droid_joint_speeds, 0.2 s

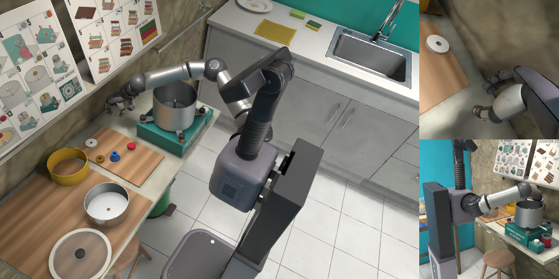R joints 114 30 50 80 -83 -35 32, 632 -88 81, 0 0 -100, 95 32 0, 31, tips 12 17 104, 19 61 105, 6 61 106, -8 34 55. Torso joints 754. Base. Camera -37 619 1020, 22 -64 -74, -87 -47 16

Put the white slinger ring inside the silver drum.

[0.00, -0.01, -0.01, 0.01, -0.01, 0.01, 0.02, 0.61, 0.000, 0.000, 0.000, 0.000, 0.000, 0.000, 0.000, 0.000, 0.000, 0.000, 0.000, 0.000, 0.000, 0.000, 0.000, 0.00]
